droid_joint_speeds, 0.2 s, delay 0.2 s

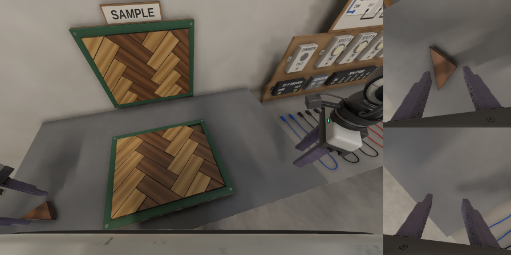R joints 84 80 -84 125 -90 91 -15, 349 -345 103, 0 0 -100, 86 -50 0, 54. L joints 112 122 -115 135 79 -94 105, 211 450 56, 1 -1 -100, 100 -1 1, 59. Torso joints 386. Base. Head 0 52. Camera 145 0 498, 62 0 -78, 0 -100 0

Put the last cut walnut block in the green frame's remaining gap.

[0.00, 0.00, 0.00, 0.00, 0.00, 0.00, 0.00, 0.58, 0.00, 0.00, 0.00, -0.01, 0.00, 0.00, -0.01, 0.54, 0.000, 0.000, 0.000, 0.00, 0.00, 0.00]
